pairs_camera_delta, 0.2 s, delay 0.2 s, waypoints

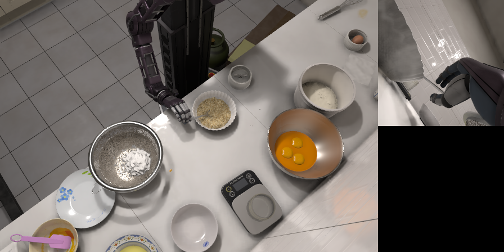R -10 -22 1144, 44 90 -3, 43 -24 -87, 22, tips 13 22 105, 17 56 106, 4 57 106, -10 57 102, -23 58 92. Camera 1106, 0 -39 -92

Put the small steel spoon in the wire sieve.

position x=+0 y=+0 z=+0 rotation rx=+0.4 ry=-0.2 rz=+0.0 grip=-12 thumb thumb_x=+0 thumb_y=+6 thumb_z=+0 index index_x=+0 index_y=-6 index_z=+0 middle middle_x=+0 middle_y=-6 middle_z=+0 ring ring_x=+0 ring_y=-5 ring_z=+0 little little_x=+0 little_y=-5 little_z=+0
